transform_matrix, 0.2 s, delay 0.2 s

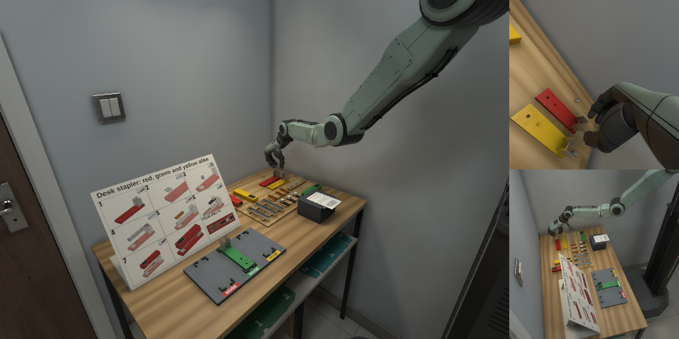R 751 -291 873, -3 -36 -93, 100 2 -4, 27, tips 20 34 148, 31 80 150, 8 80 150, -13 48 80. Base. Camera -30 630 1383, 66 -63 -41, -70 -71 -2
matrix: -0.032 0.999 -0.031 0.751 0.932 0.019 -0.363 -0.291 -0.362 -0.040 -0.931 0.873; gripper: 0.027; thumb: 0.020 0.034 0.148; index: 0.031 0.080 0.150; middle: 0.008 0.080 0.150; ring: -0.013 0.048 0.080
base: 0.000 0.000 0.000

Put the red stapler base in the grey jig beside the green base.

matrix: -0.033 0.999 -0.033 0.760 0.907 0.016 -0.421 -0.290 -0.420 -0.044 -0.907 0.859; gripper: 0.028; thumb: 0.020 0.033 0.148; middle: 0.008 0.080 0.149
